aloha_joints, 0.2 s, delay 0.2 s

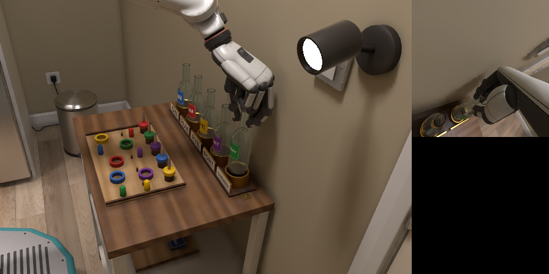R joints 17 38 66 -40 53 30, 795 -275 224, 0 -1 -100, 67 -74 0, 16, tips 20 45 177, 34 81 178, 8 83 178, -14 61 79, -31 60 72. Torso joints 464. Base. Camera 364 -945 690, 36 75 -56, 91 -40 5
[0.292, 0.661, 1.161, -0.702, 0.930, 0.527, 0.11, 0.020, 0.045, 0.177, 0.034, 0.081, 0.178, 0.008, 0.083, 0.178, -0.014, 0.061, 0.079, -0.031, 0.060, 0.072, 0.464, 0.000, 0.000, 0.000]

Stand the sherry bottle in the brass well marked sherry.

[0.292, 0.666, 1.173, -0.704, 0.910, 0.544, 0.01, 0.021, 0.055, 0.174, 0.033, 0.075, 0.177, 0.008, 0.079, 0.176, -0.015, 0.062, 0.079, -0.031, 0.060, 0.072, 0.464, 0.000, 0.000, 0.000]
